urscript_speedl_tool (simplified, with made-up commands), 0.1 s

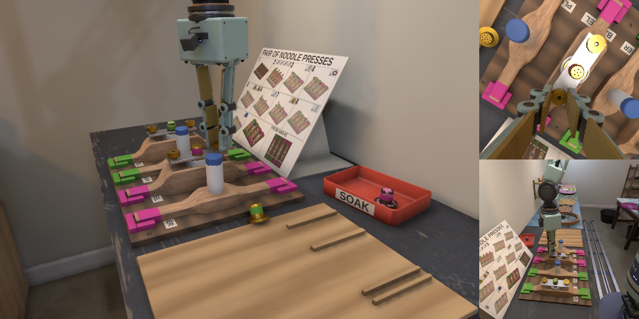R -54 230 708, 0 100 0, -78 0 63, 25. Camera 329, -1 37 93, 100 3 0

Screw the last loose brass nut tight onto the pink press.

speedl(in_tool([0.000, 0.000, 0.000, 0.00, 0.00, 0.00]), a=5)
rq_move(204)
